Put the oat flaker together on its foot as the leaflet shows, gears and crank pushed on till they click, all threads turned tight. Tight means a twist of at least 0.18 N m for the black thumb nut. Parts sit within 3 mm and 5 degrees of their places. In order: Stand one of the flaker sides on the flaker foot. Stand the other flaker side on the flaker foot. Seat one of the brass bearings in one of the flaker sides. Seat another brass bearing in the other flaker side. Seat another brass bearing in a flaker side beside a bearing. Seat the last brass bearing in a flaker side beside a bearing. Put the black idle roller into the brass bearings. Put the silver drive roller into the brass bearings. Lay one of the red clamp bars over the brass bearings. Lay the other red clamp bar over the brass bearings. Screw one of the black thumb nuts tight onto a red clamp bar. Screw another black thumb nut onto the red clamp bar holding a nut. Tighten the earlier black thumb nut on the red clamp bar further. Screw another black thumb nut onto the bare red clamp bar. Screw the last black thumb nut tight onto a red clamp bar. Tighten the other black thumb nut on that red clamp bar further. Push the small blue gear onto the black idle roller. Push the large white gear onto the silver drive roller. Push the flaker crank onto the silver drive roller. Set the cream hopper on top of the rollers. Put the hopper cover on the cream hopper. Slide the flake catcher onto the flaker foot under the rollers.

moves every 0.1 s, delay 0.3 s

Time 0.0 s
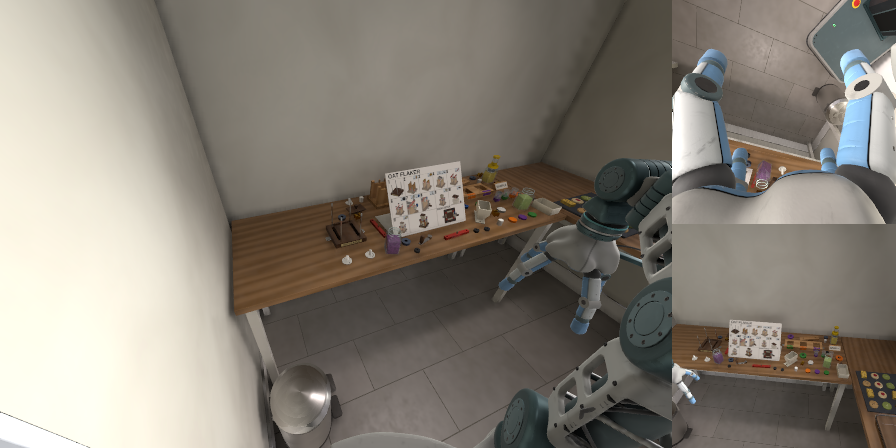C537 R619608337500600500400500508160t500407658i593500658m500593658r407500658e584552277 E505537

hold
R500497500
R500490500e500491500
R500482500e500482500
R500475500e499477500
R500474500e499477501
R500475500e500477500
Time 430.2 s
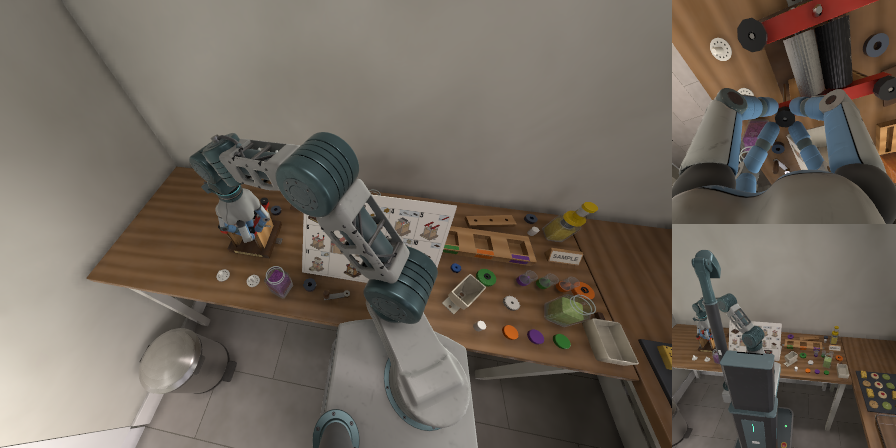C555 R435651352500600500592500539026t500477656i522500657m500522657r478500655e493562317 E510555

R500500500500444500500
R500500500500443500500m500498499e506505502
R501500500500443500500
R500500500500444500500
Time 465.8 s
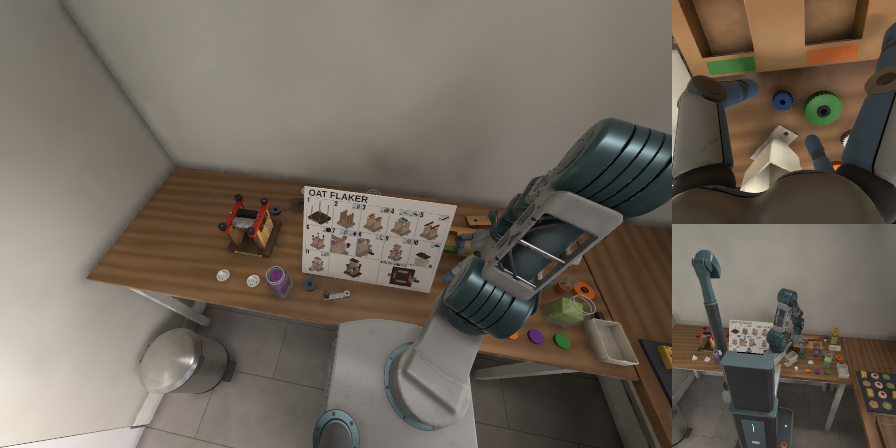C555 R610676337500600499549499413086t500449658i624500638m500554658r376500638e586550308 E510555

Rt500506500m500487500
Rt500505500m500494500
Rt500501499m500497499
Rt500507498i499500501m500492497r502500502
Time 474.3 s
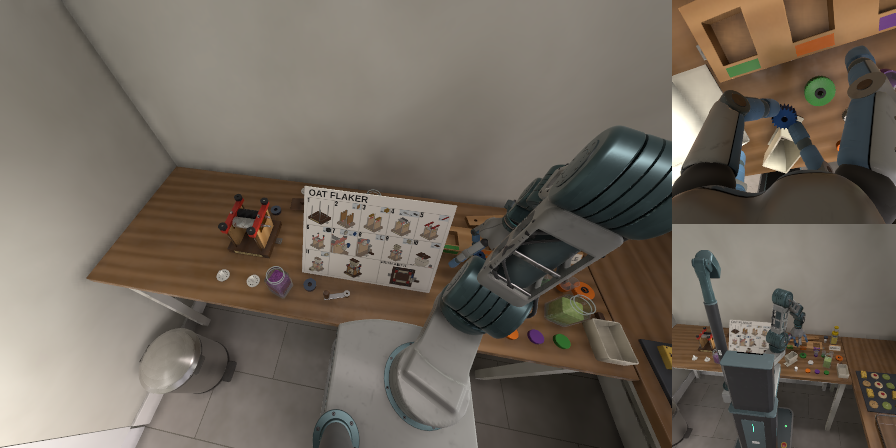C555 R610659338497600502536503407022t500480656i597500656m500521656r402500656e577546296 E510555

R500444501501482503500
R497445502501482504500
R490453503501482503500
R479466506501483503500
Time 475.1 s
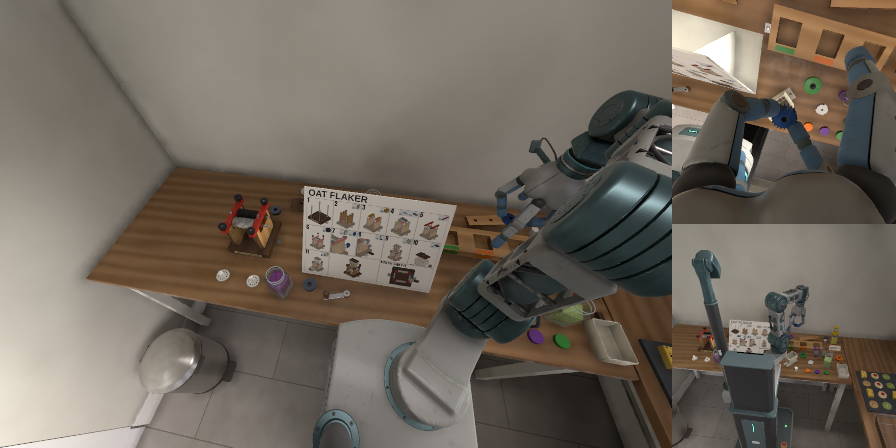C555 R605615339489599503577510437022t500480656i597500656m500521656r402500656e567545283 E510555

R443502516503483503500
R444501515504482503500
R444501515504482503500
R444501515504483503500
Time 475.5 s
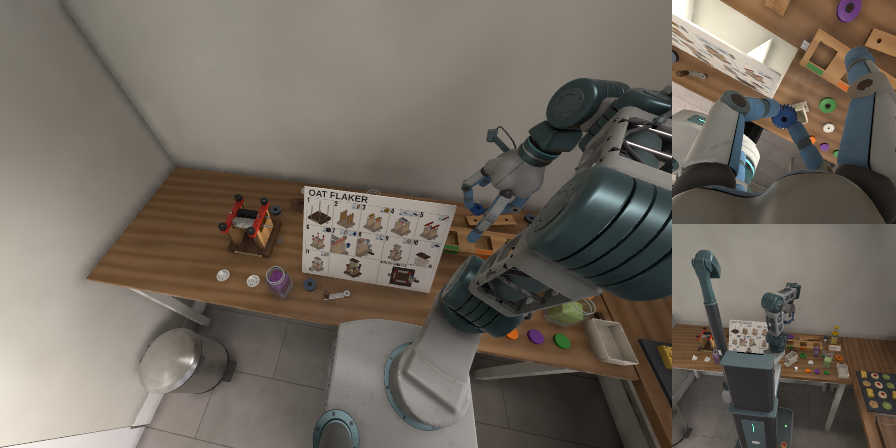C555 R584613344486599504590514459022t500480656i597500656m500521656r402500656e562546282 E510555

R445500515503483503500
R445500515503483503500
R445501515504483503500
R445501515504483503500
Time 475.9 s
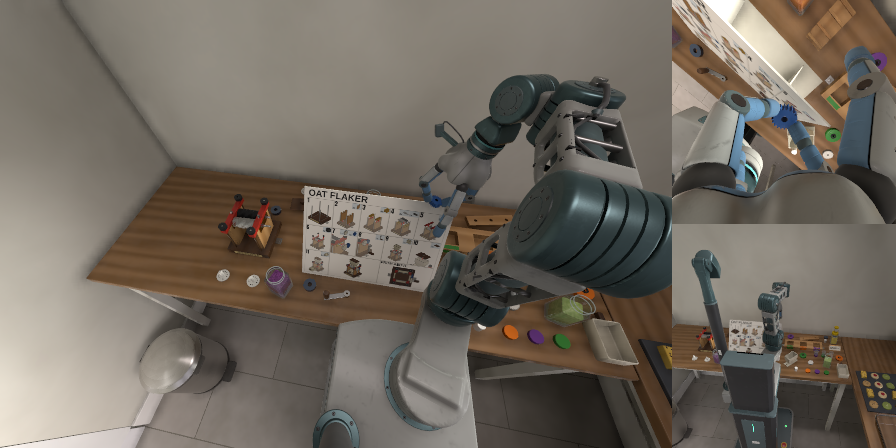C555 R560614351482598505597519484022t500480656i597500656m500521656r402500656e557546282 E510555

R445500514504483503500
R445500515505483502500
R445500515506483502500
R445500514506484502500
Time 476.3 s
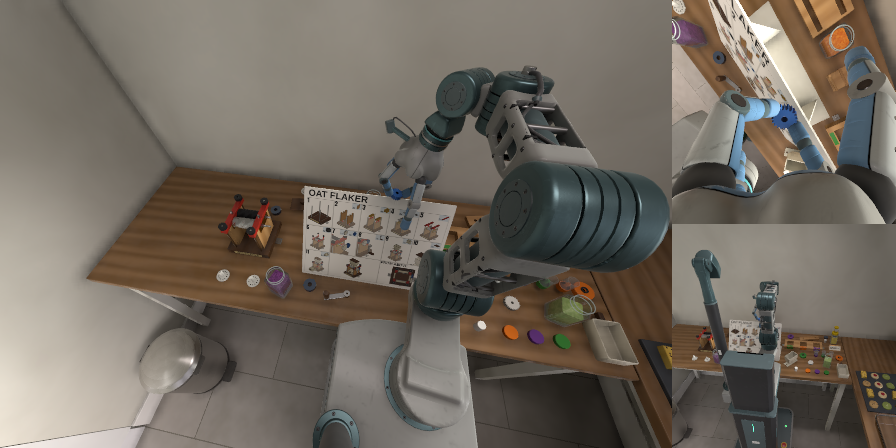C555 R536614357477597504597522510022t500480656i597500656m500521656r402500656e554546287 E510555

R446500514506484502500
R446500515507484502500
R446500515507484503500
R446500515507483503500
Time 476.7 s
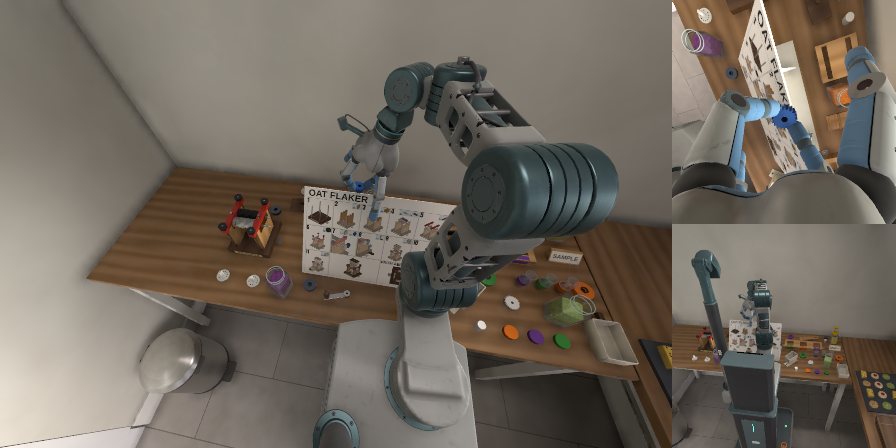C555 R512614363474596505591523535022t500480656i597500656m500521656r402500656e548545294 E510555

R446500515506483502500
R445500515506484502500
R445500515507484502500
R446499515507484502500
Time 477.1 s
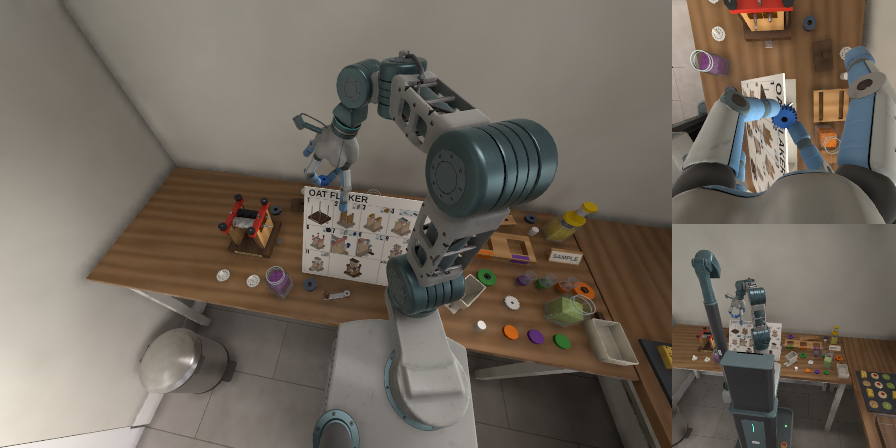C555 R489614369470595506579521558022t500480656i597500656m500521656r402500656e539546303 E510555

R447501514506484502500
R449504514506484503500
R459514512507484503500
R473527508508484502500
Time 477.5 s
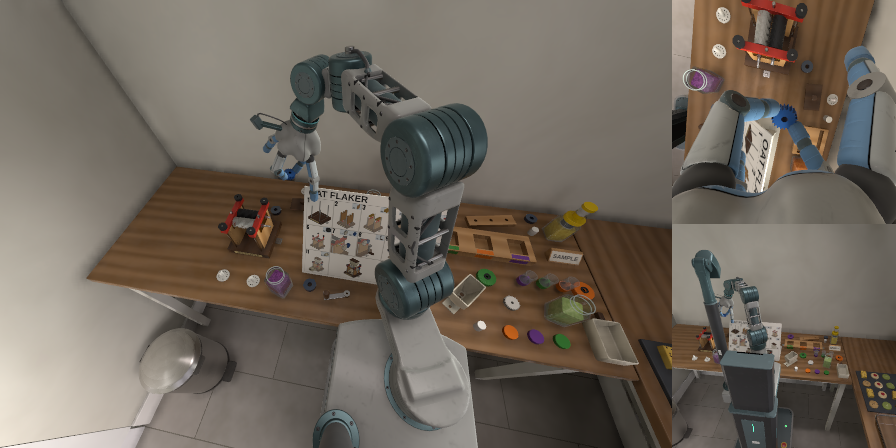C555 R465614375466594507562517577022t500480656i597500656m500521656r402500656e527548314 E510555

R486540505508484502500
R496550502508484502500
R502553502507486502500
R504549501506489502500
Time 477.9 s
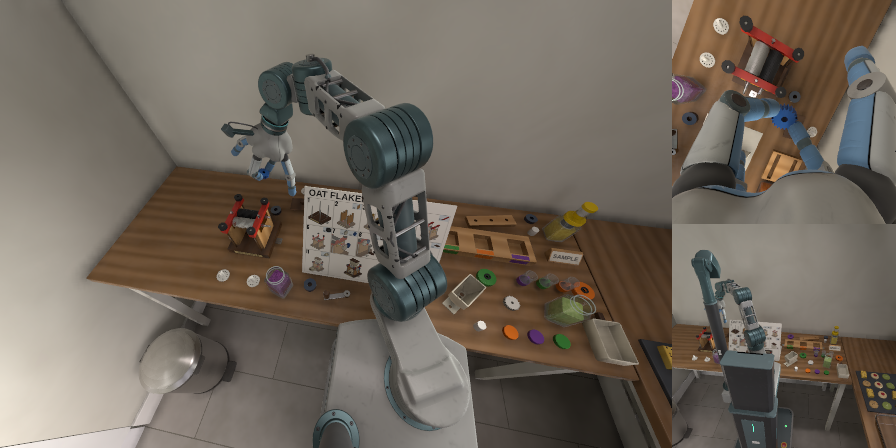C555 R447620380462592506541510591022t500480656i597500656m500521656r402500656e517553322 E510555

R503538500504492501500
R503524500
R502513500501499500500
hold
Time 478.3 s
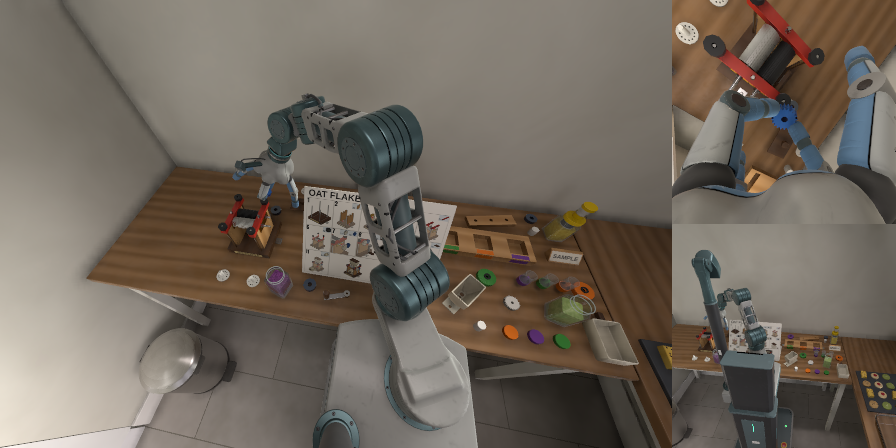C555 R445641380458591507520502598022t500480656i597500656m500521656r402500656e515556326 E510555

hold
hold
R501498500t500508497m500485493
R501497500t500505498m500489495r501500500
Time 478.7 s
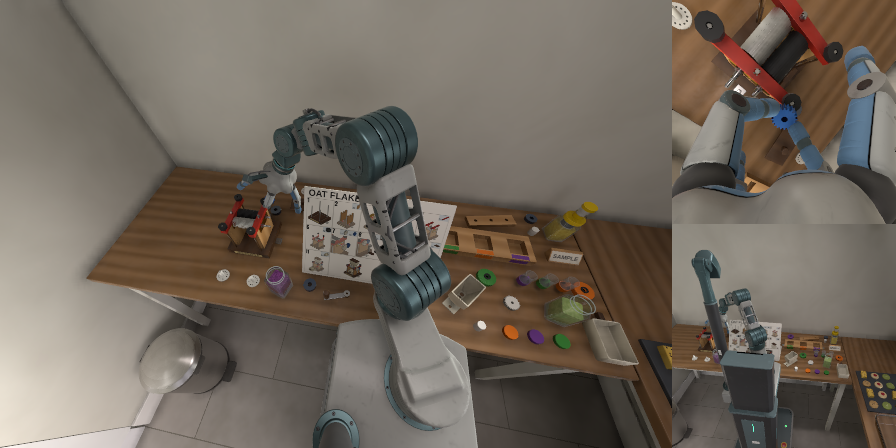C555 R446648380458590507516500599022t500480656i597500656m500521656r402500656e514557327 E510555

R501501500t500504499m500491497
R501506500t500503499i501500500m500494498r499500500
R501508500t500502499i503500499m500495498r497500498
R502507499i506500497m500496498r494500497
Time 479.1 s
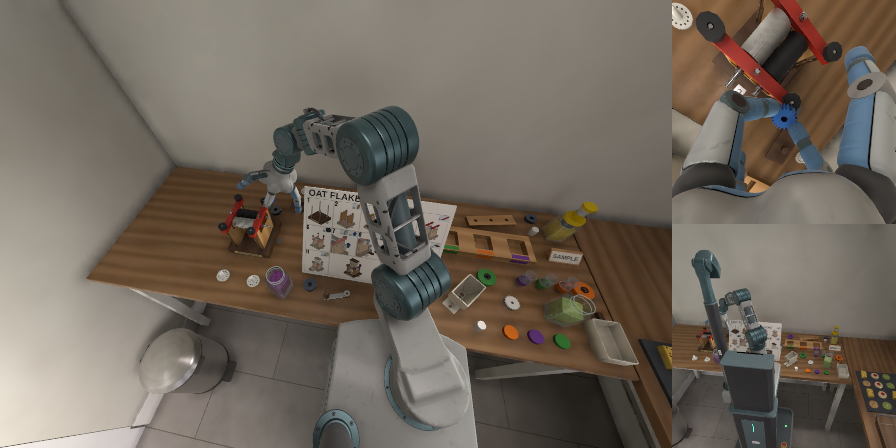C555 R446647380458590507517500599023t500479657i597500656m500521656r403500656e515557327 E510555

R501507499t500502499i508500496r492500496
R499507500i508500495m500497499r491500496
R497506501t500501500i508500495r492500496
R497505501i507500496m500498500r494500496
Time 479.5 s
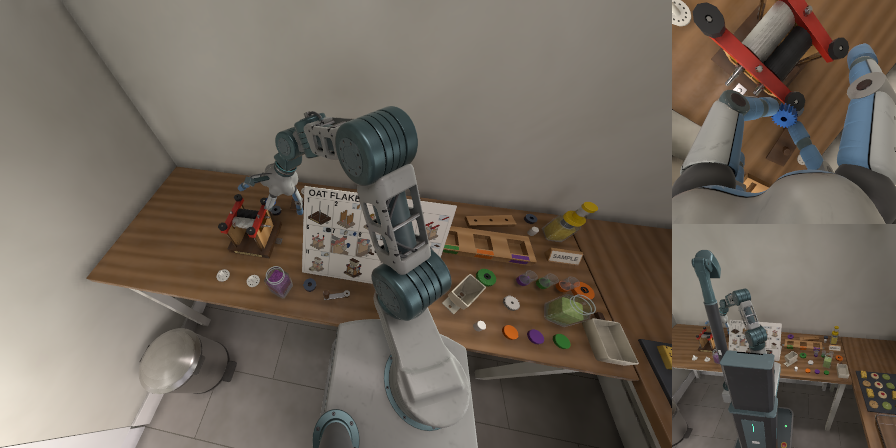C555 R447650380458590507517500599024t500478657i601500654m500522657r399500654e514558328 E510555

Ri506500497m500498499r494500496
R499501500t500502499i504500497
Ri503500498
Ri505500496r496500497
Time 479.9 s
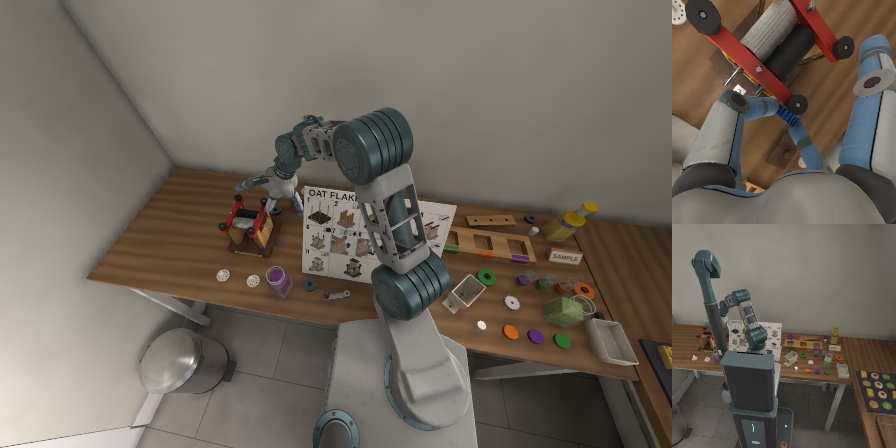C555 R446653381458590507517500599025t500478657i610500649m500522657r390500649e513559329 E510555

Ri505500496r495500496
hold
Rt500503499i503500497m500496498
R502501498498500501500t500507497i501500499m500489495r499500499
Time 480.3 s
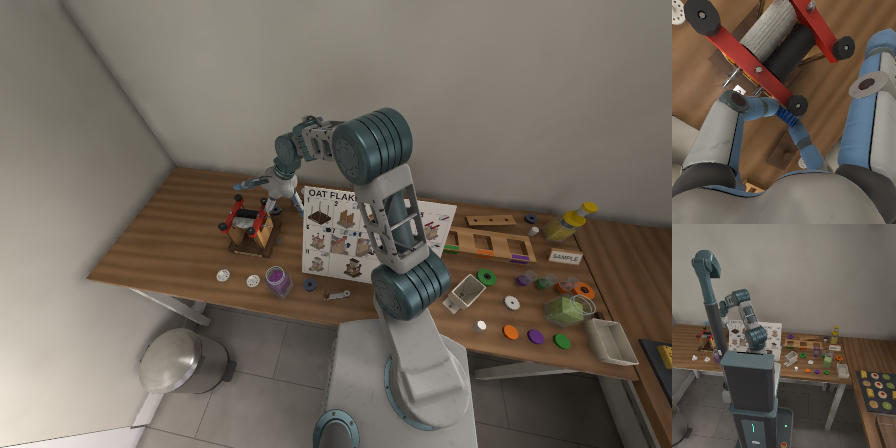C555 R446653381458590507517500599025t500478657i615500646m500522657r385500646e513559329 E510555

R504503496494500502500t500512495i498500502m500482492r502500502
R507506492489501503500t500513494i495500504m500480490r505500504
R509507490485501505500i493500505r507500505
R509508489482501506500i494500505r506500504
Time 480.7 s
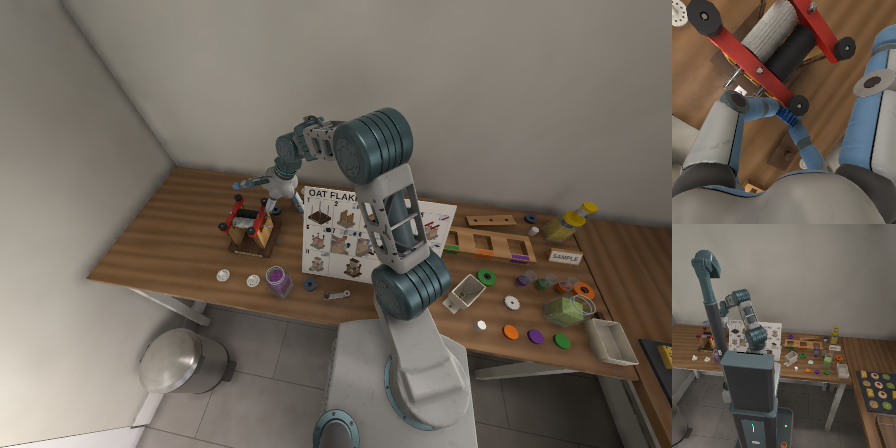C555 R446653380457590505517503599023t500479657i619500643m500521656r382500643e513559329 E510555

R506509489481501506500i495500504r505500504
R501510488481501506500i494500504r507500504
R499510489482501506500i497500502r507500504
R500508492486501505500r504500502
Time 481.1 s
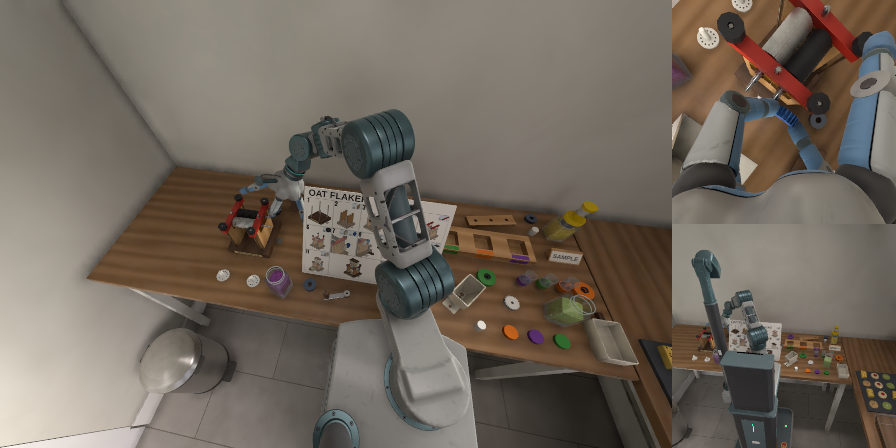C555 R449656375451586486517525595022t500479657i612500648m500520656r389500648e516563336 E510555

R500505494490500504500i499500501r505500503
R500502496r505500503
R500501499498500501500
Ri502500499r502500501
